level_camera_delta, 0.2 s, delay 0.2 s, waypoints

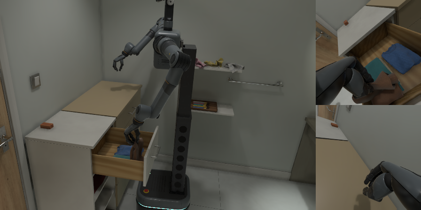R -324 566 2160, 0 100 -1, -97 -1 -26, 8, tips 17 35 123, 25 59 124, 6 59 124, -14 59 120. L -106 785 1306, 25 97 -4, 96 -25 -15, 3, tips 12 -29 124, 23 -47 124, 6 -51 126, -13 -48 121. Base. Camera 1735, 2 38 92, 100 -5 0

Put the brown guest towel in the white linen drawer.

R500501501500500500501t500500500i500500500m500500500r500500500 L496500501500500500497t506476493i499511495m500508496r500500500 B500500500
